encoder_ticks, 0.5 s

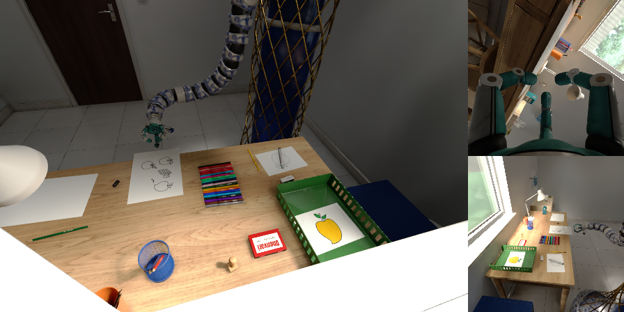R joints 30 4 12 20 100 -26 -85, 705 -321 28, 70 68 -21, 15 14 98, 32, tips 0 -24 133, 20 12 133, -21 12 133. Torso joints 547. Camera 1209 386 686, -65 -35 -68, -50 86 4
2392,2093,2180,2276,3185,1748,1083,32,0,-24,133,20,12,133,-21,12,133,547

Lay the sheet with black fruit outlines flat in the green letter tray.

2396,2095,2172,2263,3175,1744,1033,32,0,-24,133,21,12,133,-21,12,132,547
